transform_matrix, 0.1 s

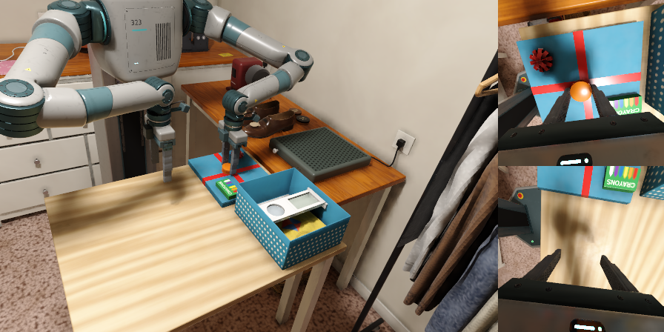R 410 -162 122, 0 0 -100, 97 -24 0, 98. L 451 105 44, 0 0 -100, 97 -23 0, 52. Base. Camera 1178 -658 765, -53 64 -56, 71 69 12
right matrix: 0.236 0.972 0.002 0.410 0.972 -0.236 0.003 -0.162 0.003 0.002 -1.000 0.122; gripper: 0.098
left matrix: 0.233 0.972 0.000 0.451 0.972 -0.233 0.002 0.105 0.002 -0.001 -1.000 0.044; gripper: 0.052
base: 0.000 0.000 0.000

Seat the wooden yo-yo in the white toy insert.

right matrix: 0.235 0.972 0.002 0.410 0.972 -0.235 0.003 -0.161 0.003 0.001 -1.000 0.121
left matrix: 0.233 0.973 0.001 0.451 0.973 -0.233 0.002 0.105 0.002 0.000 -1.000 0.045; gripper: 0.042
base: 0.000 0.000 0.001
